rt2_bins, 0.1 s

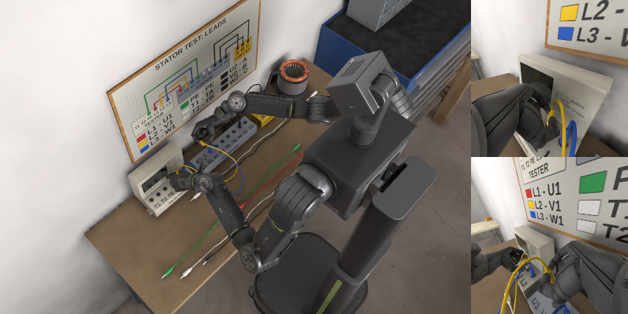R 545 128 992, -36 63 -69, 87 50 0, 1, tips 17 29 91, 16 48 92, 6 38 52, -9 36 47, -18 35 43. L 551 250 924, 63 -34 -70, -49 -87 0, 2, tips 16 -29 91, 15 -48 92, 5 -38 53, -8 -36 47, -18 -35 43. Base. Camera -180 704 2383, 37 -38 -85, -72 -70 1

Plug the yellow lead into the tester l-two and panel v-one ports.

0 128 128 128 128 128 128 255 128 128 128 128 128 128 128 128 128 128 128 128 128 128 128 128 128 128 128 128 128 254 128 128 128 128 128 128 128 128 128 128 128 128 128 128 128 128 128 128
